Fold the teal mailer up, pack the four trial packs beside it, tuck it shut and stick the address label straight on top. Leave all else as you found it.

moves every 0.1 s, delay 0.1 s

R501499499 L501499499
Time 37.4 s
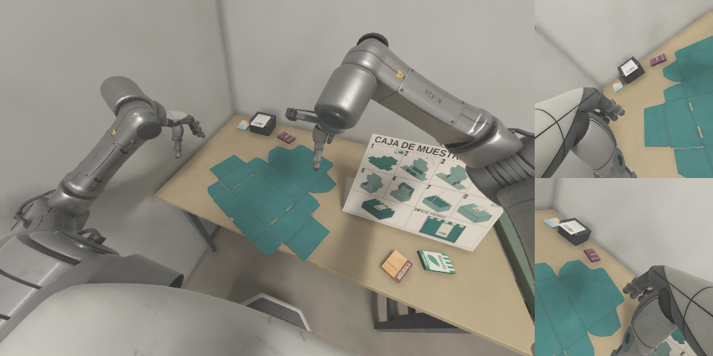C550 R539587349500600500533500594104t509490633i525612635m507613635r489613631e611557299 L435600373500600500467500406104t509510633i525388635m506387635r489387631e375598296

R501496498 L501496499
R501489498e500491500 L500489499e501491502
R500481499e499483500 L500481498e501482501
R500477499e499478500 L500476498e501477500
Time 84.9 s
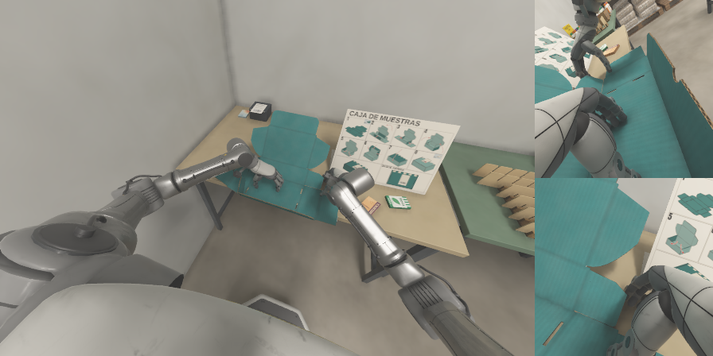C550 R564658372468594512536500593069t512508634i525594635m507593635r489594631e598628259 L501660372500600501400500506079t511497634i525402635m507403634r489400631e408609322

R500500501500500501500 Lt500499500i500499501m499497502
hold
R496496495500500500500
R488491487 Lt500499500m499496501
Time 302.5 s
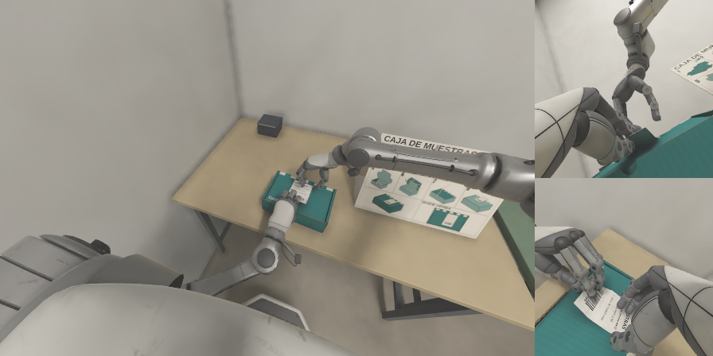C550 R542630351496599491409500542035t514525634i525576635m506576635r489577631e627558287 L527634338537547580485588456000t517456634i526445636m506443636r489449631e424645255

Lt495489496
Lt495489496
R499500500 Lt495489496
Lt495489496
Lt495489496
Lt495489496
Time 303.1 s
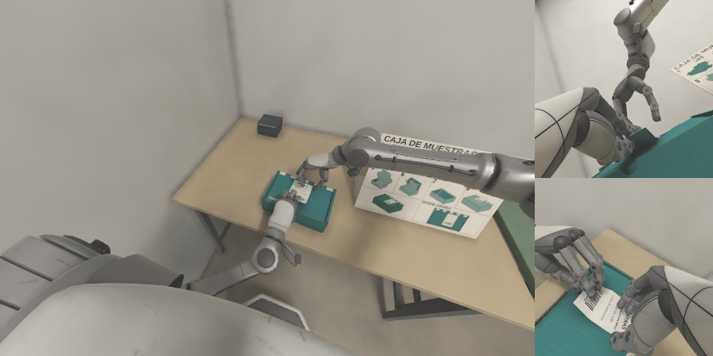C550 R541630352496599491409500542035t514525634i525576635m506576635r489577631e626558287 L527634338537547580485588456000t517456634i526445636m506443636r489449631e424645255

Lt495489496
R499501499 Lt495489496
R499507499 Lt495489496
R499513499 Lt495489496r500502499
R499513499 Lt495489496
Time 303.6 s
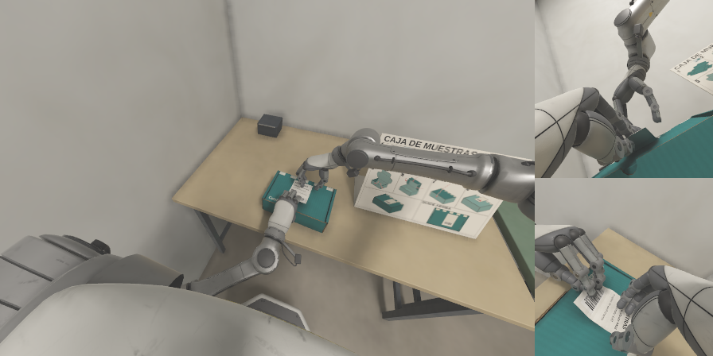C550 R541632351496599491409500542035t514525634i525576635m506576635r489577631e626560287 L527634338537547580485588456000t517456634i526445636m506443636r489449631e424645255

R500511499 Lt495489496
R500510499 Lt495489496
R500508499 Lt496492497i498505498m500503498
R501507499 L500499500t499497499i499502499m500501499r500501500
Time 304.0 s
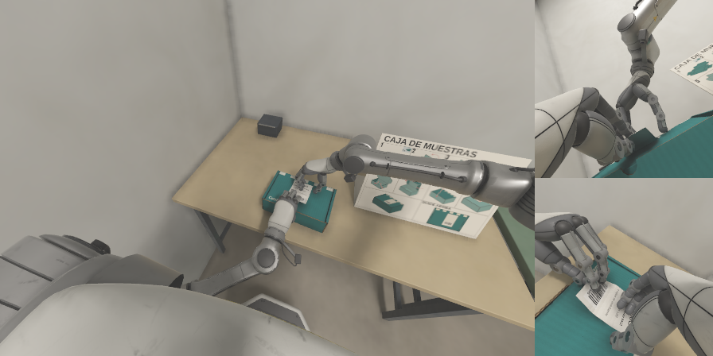C550 R541636352495599491409499542034t514525634i525575635m507575634r489577631e626563287 L527635339537547580485588456000t517456634i526445636m506443636r488449630e424645256

R501507499 L500498500t500501500i500499500m500499500r500499500
Ri500501501m500502502 L501497500
R501507499 L501497501
Rt500501500i500502501m500502503 L501497501m500499500r500499500
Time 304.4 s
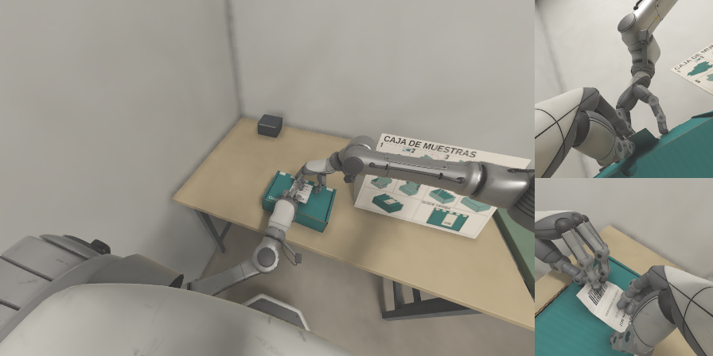C550 R541637352495600491409499542034t514525634i525575635m507575634r489577631e626563288 L528634339537547580485588456000t517458634i526444636m506442636r488448631e425646256

Rm499503503 Lt500500499i500498500m500498500r500498500
R501508499 L500497500t499504499i500495500m500495500r500495500
Ri500503500m499504503 L501497500t500502500i500496500m500498500r500496500
L501496501t499504500i500494500m500496500r500493500
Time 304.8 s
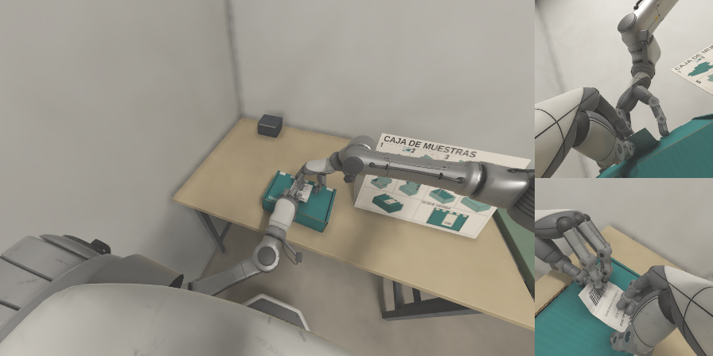C550 R541637352495600492409499542034t514525634i525575635m507574634r489577631e626563288 L528633340537547580485588456006t517462634i526441636m506439636r488445630e426646256

R501509498m499505503 Lr500493501
Rm499505504 L500497500t499507500i500494500m500495500r500490501
Rm499506504 L500497501t499504500i499498500m500498500r500495501
R502510499t500502500 L501498501t499506500i499496500m500496500r500494500
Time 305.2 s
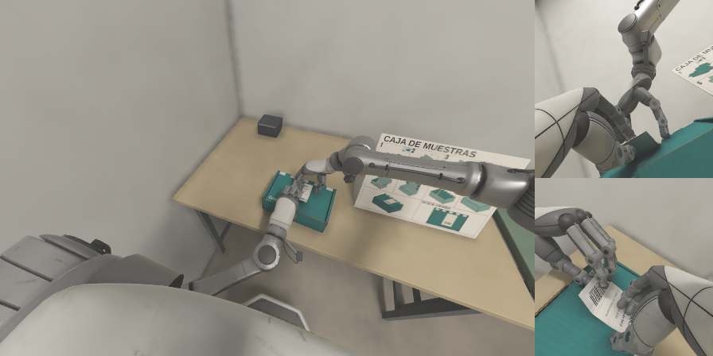C550 R541637352495600492409499542035t514525634i525576635m506574634r489577631e626563288 L528632340537547580485588456016t516467634i525435635m506435636r488435631e426646257

Rm499507504 L500498501t499508499i500494500m500494499r500493500
Lt498510499i500492500m500492500r500492500
Rm499508504 Lt499508499m500494500
hold
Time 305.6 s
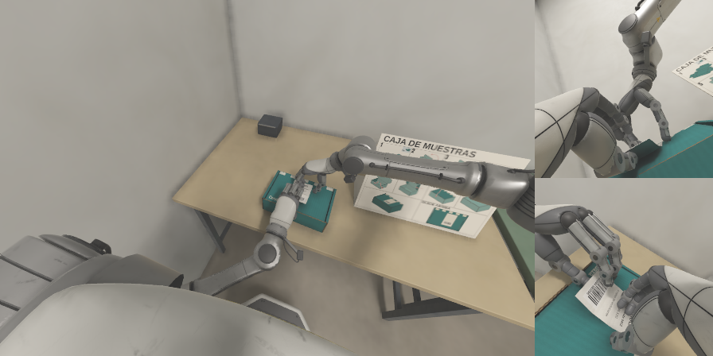C550 R541637353495600492409498542035t514525634i525577635m506575634r489577631e626563288 L529631341537547580485588456033t514477634i525428635m506428635r488427631e427646257

Rm499508505
Lt500499500
Ri500500501m499509505 L498500497
L497500495t500497500
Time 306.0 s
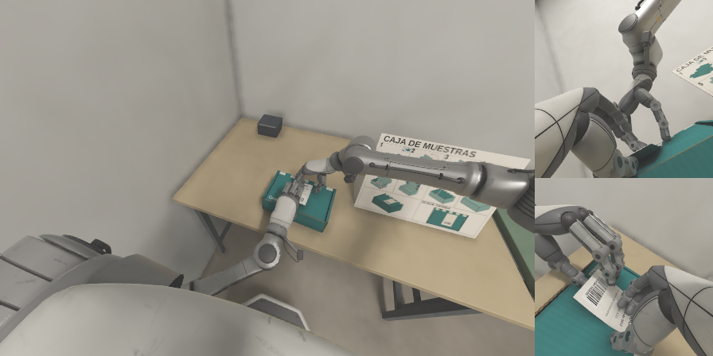C550 R541637353495600492409498542035t514525634i525577635m506574635r489577631e626563288 L528631341537547580485588456036t514479633i525426636m506426636r488426632e427646257

Ri500499500m499510505 L496499493
L496499491t500497500
Rm499511505 L495499490t500497500
Rm499512505 L495498490
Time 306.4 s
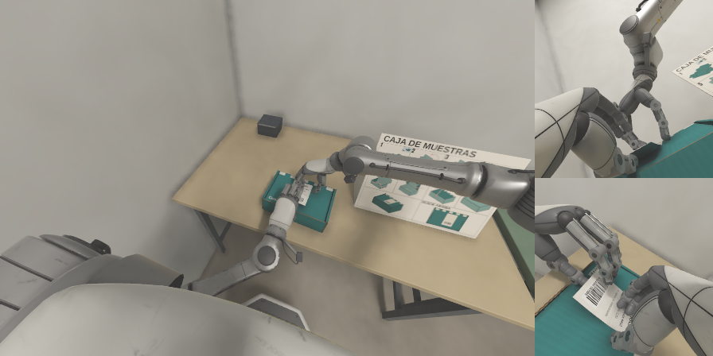C550 R541637352494600492409498542034t514526634i525577636m507574635r489577631e626563287 L528632339537546581485589456033t514476634i525426636m506426636r488426632e425646255

L495498489
L496498490
Rt500499500 L496498490
L497500493t500499500
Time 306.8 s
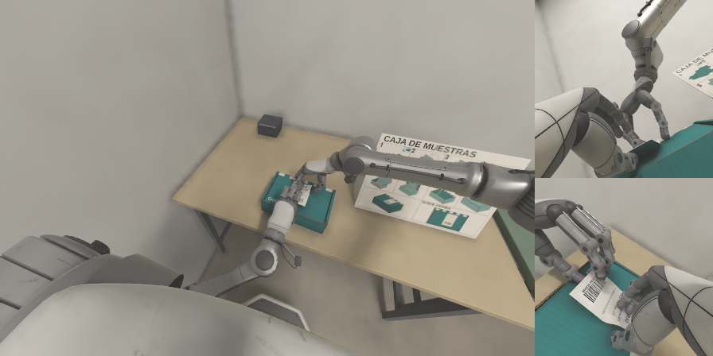C550 R541636353494600493409498542034t515526634i525576636m506577635r489577631e626563287 L526631335537546580485589456032t515474634i525426636m506426636r488426632e423645253

L497501495
L497501495t500498500
R501511498 L497500495t500499500
L497500495
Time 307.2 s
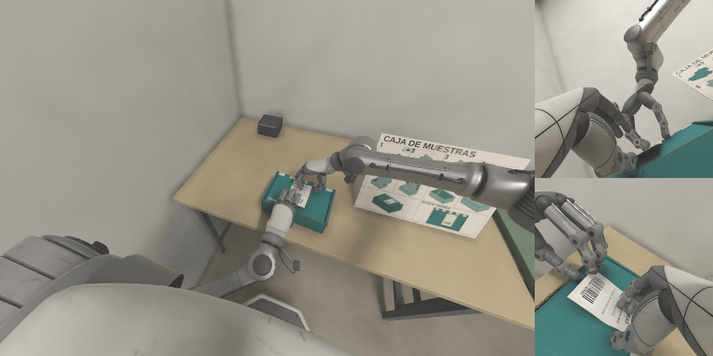C550 R541636353494600493409498542035t514525634i525576636m506577635r489577631e626563288 L525631333537547580485588456030t515473634i525426636m506426636r488426632e422645251

L497500494
L497500495
L498500497
hold
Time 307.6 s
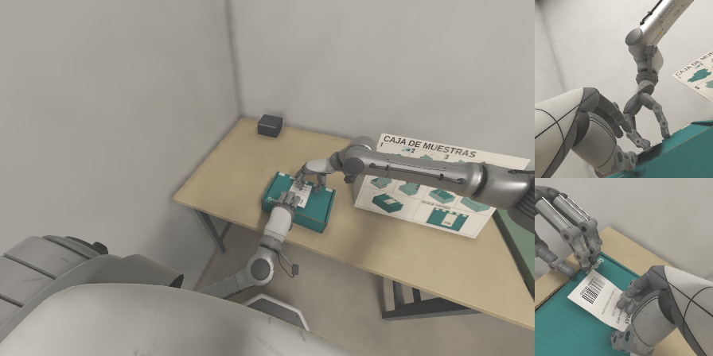C550 R541636353494600493409498542035t514525634i525576636m506577635r489577631e626563288 L524631331537547580485588456030t515473634i525426636m506426636r488426632e421644250

hold
Rm500509505
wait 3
Rm500510505 L501500500
hold
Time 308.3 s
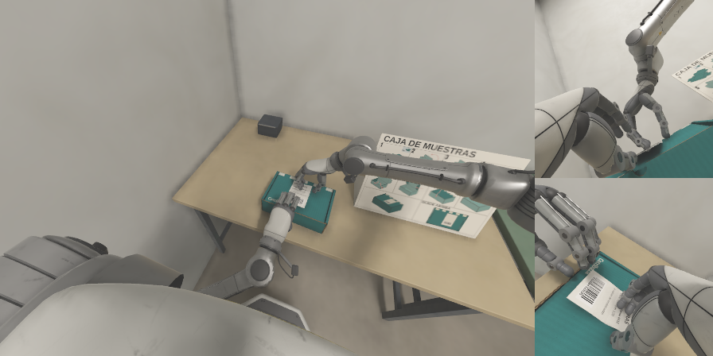C550 R541636353494600493409497542035t514525634i525576636m506576635r489577631e626563288 L524631331537547580485588456030t515473634i525426636m506426636r488426632e421644249

hold
hold
R501506498497499498500 L494493490
R501501499 L489486479
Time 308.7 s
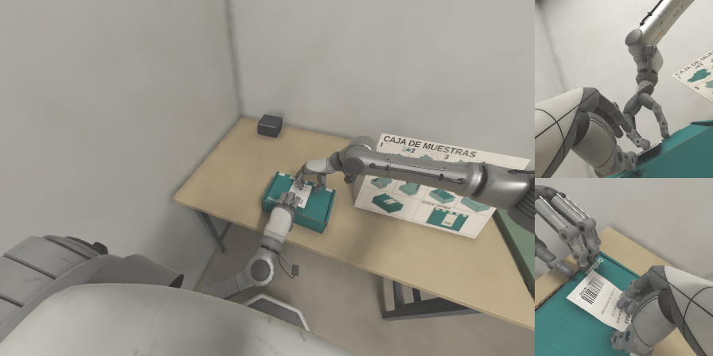C550 R541636353494600493409498541035t514525634i525576636m507577636r489577631e626563287 L523630329537547580485588456030t515473634i525426636m506426636r488426632e420644248

R500496498498499498500 L487480476
R498492497e498492503 L488478479
R496491492499499499500m500506501e500489502 L492485487
R494491487m500495497e503491499
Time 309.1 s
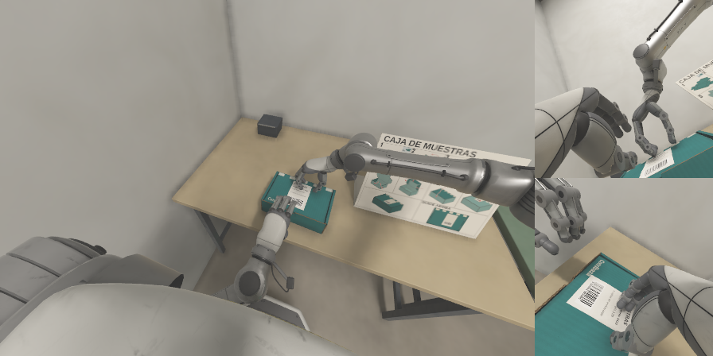C550 R541634351496600491408500540040t514525634i525576636m507586640r489577631e626560287 L518623320537547580485588455030t515473634i525426636m506426636r488426632e416642239

R492495482m500491496
R492498481 L499498499
R494507486m500496498 L495491499
R497513494 L490483498
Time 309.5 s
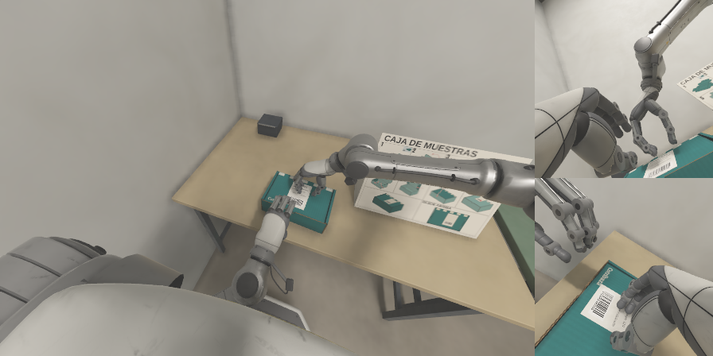C550 R538633344496600491408500540035t514525634i525576636m507577636r489577631e628559286 L518621320537547580485588455030t515473634i525426636m506426636r488426632e416642239

R499514499 L488479498
R500512499 L488478498
R500508499 L488478498
L489480498
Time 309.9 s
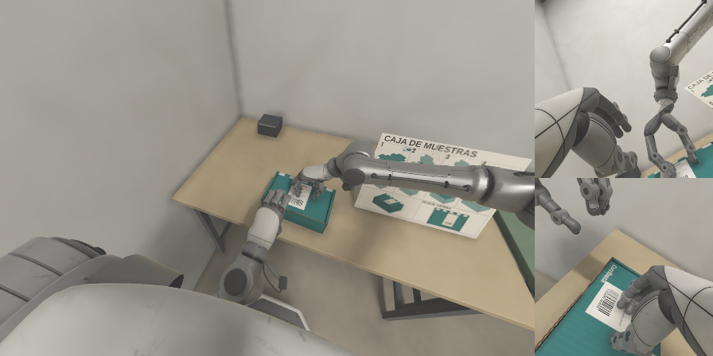C550 R537637345496600491408499540035t514525634i525576636m507575634r489577631e627562286 L513612320537547580485588455030t515473634i525426636m506426636r488426632e415641236

L493488499
R501505498m500502502
R501500498m500502503
R501495498
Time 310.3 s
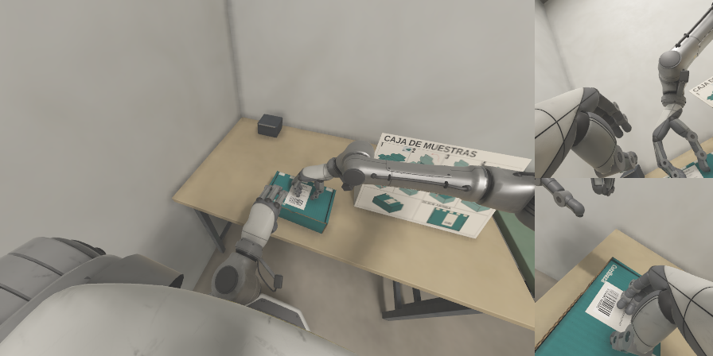C550 R538636344496600491408500540035t514525634i525576636m507576634r489577631e627562286 L511609319537547580485588455030t515473634i525426636m506426636r488426632e415641235

R499490494
R495487489
R492490482m500499499
R490497478
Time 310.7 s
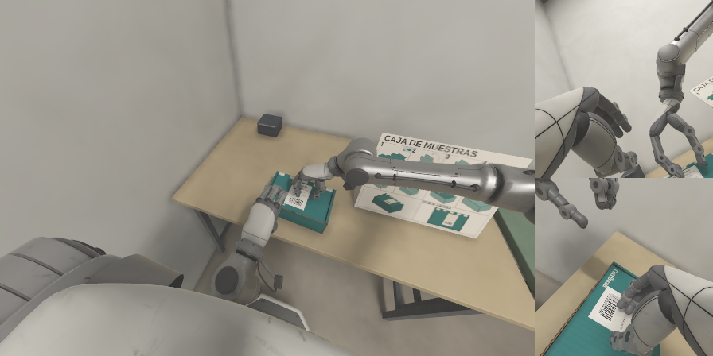C550 R536632340496600491408500540036t514525634i525576636m507577636r489577631e629560285 L511609319537547580485588456030t515473634i525426636m506426636r488426632e415641235

R493506484
R497512493
R500514499e497507501
R500512500e498504501
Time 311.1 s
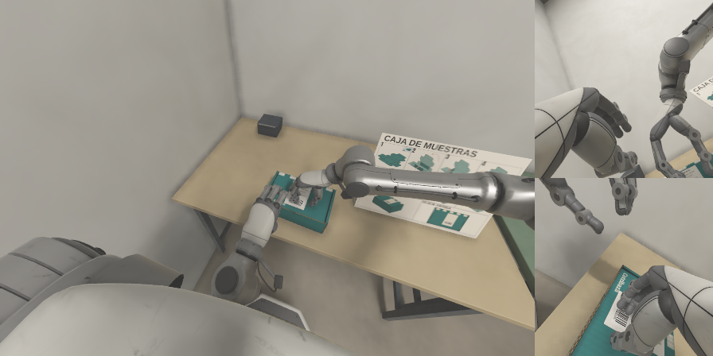C550 R534637336496599491408500540035t514525634i525576636m507576635r489577631e629563284 L511609319537547580485588455030t515473634i525426636m506426636r488426632e415641235

R500507499
hold
Rm500503502
hold
Rm499504502
Rm499504503
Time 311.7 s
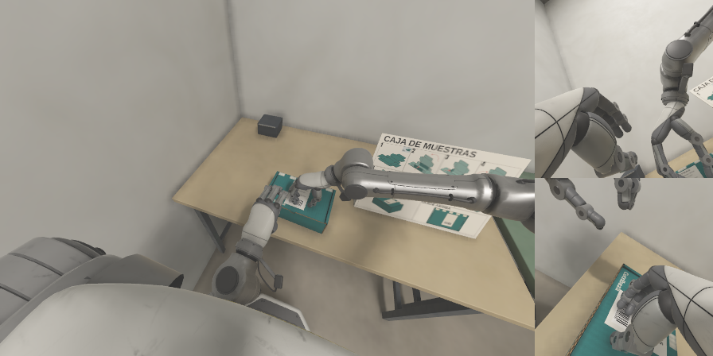C550 R534637337496600492408499540034t514525634i525576636m506574634r489577631e629563285 L511609320537547580485588456030t515473634i525426636m506426636r488426632e415641236

hold
Rm499505503
hold
R502501499
R502495498m500506504
R503490498
R505483496
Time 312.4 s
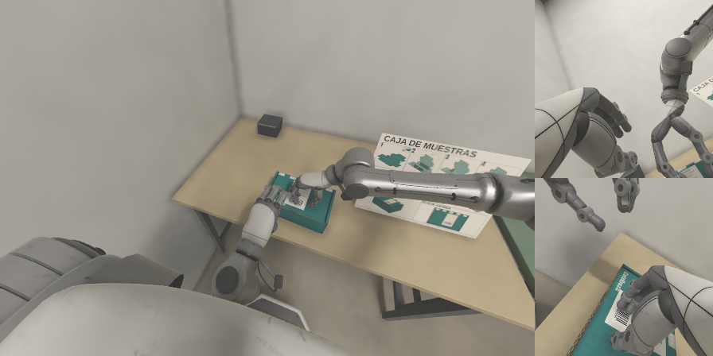C550 R535635336496599491408500540037t514525634i525576636m506580638r489577631e629562283 L511609319537547580485588455030t515473634i525426636m506426636r488426632e415641235

R514470489m500498498
R524460482m500496498
R534461477m500497498
R539466475
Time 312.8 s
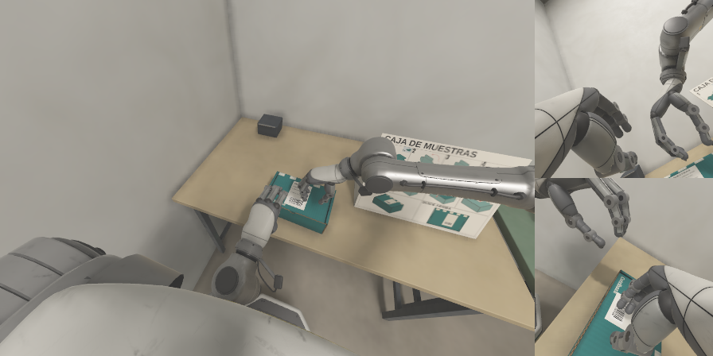C550 R544621330496600492408500540035t514525634i525576636m506577636r489577631e638551275 L511609319537547580485588456030t515473634i525426636m506426636r488426632e415641235

R542470474
R543471474e523471456
R542472474e521472453
R539473475e516476456
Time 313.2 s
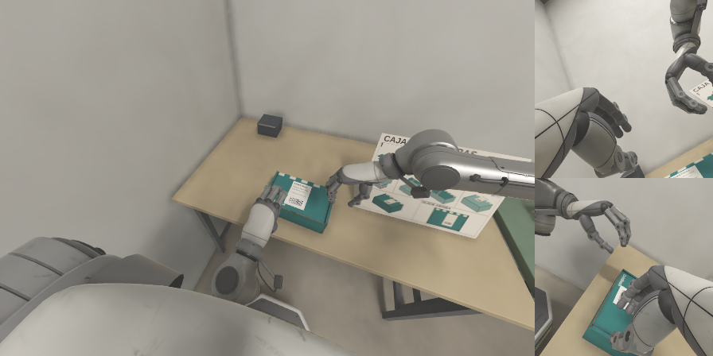C550 R562609319496600492408499540035t514525634i525576636m506576635r489577631e648539255 L511609319537547580485588456030t515473634i525426636m506426636r488426632e414641235

R524483484
R509493494
hold
hold
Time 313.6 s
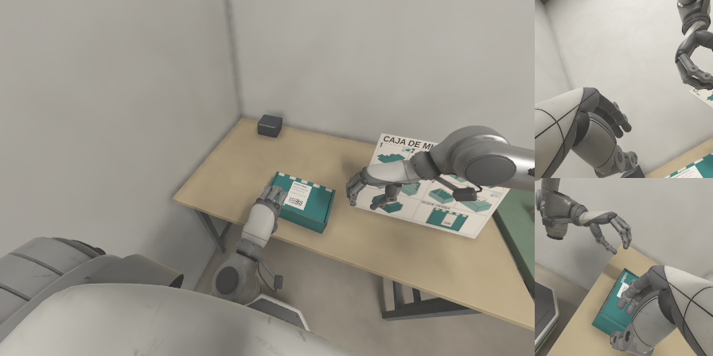C550 R569605316496600491408500540035t514525634i525576636m506576635r489577631e651536248 L511609320537547580485588456030t515473634i525426636m506426636r488426632e414641235

hold
hold
R498499498
hold
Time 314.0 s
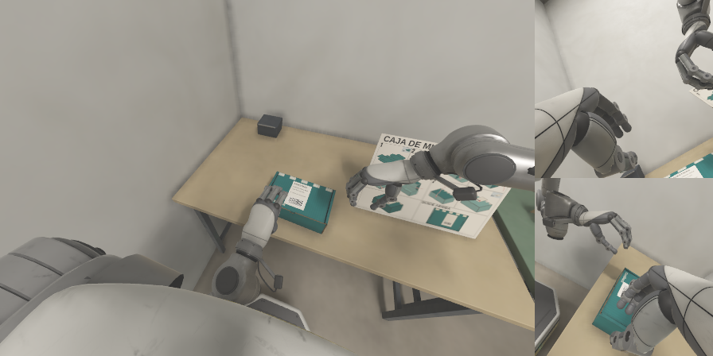C550 R569605316496599491408500540035t514525634i525576636m506576635r489577631e651536248 L511609319537547580485588456030t515473634i525426636m506426636r488426632e414641235

hold
hold
hold
hold
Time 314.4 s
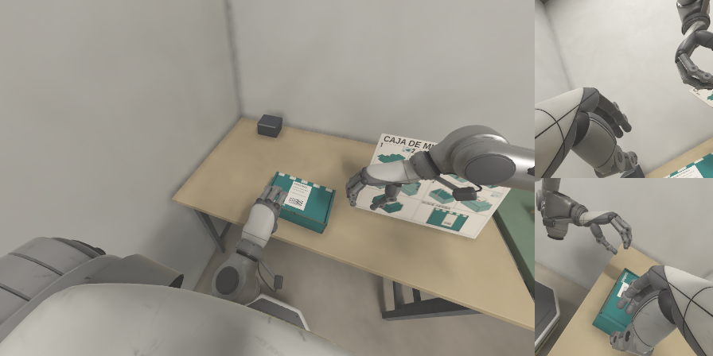C550 R569605315496599491408500540035t514525634i525576636m506576635r489577631e651536248 L511609319537547580485588456030t515473634i525426636m506426636r488426632e414641235

hold
hold
hold
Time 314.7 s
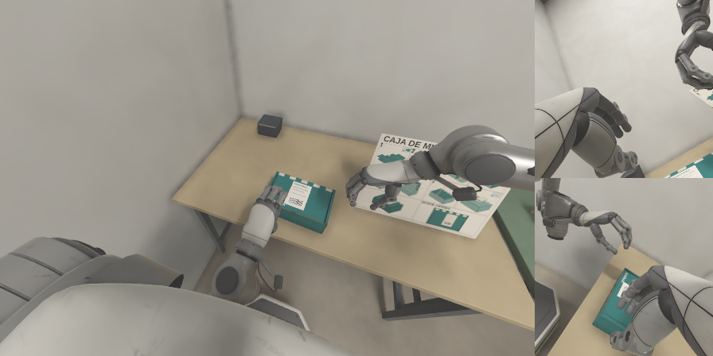C550 R569605315496599491408500540035t514525634i525576636m506576635r489577631e651536248 L511609319537547580485588456030t515473634i525426636m506426636r488426632e414641235

hold
hold
hold
hold
hold
hold
R499499499
done
